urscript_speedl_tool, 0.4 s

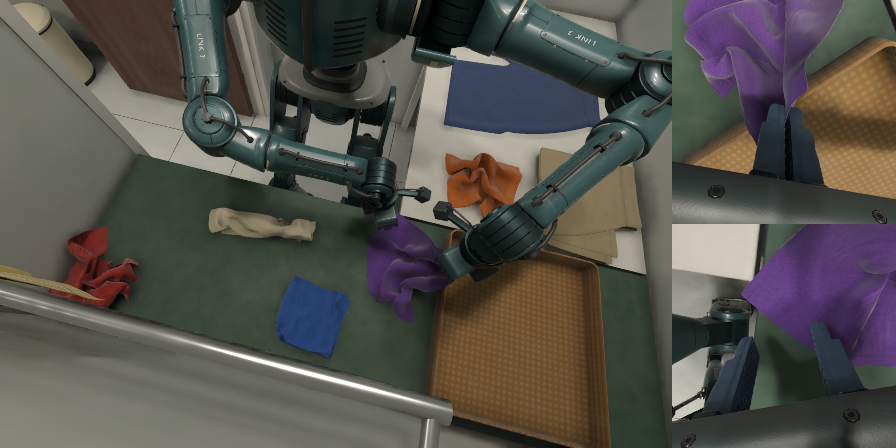R 154 698 288, 25 97 3, 13 0 -99, 43. L 253 590 139, 1 100 1, 88 -1 47, 2. Base. Camera 1530, 4 93 36, 100 -5 0

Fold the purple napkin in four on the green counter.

speedl(in_tool([0.009, 0.001, 0.019, 0.01, 0.00, -0.02]), a=5) # right
rq_move(155) # right
speedl(in_tool([-0.002, -0.004, 0.000, 0.00, 0.00, 0.00]), a=5) # left
rq_move(242) # left
set_base([0.000, 0.000, 0.000])
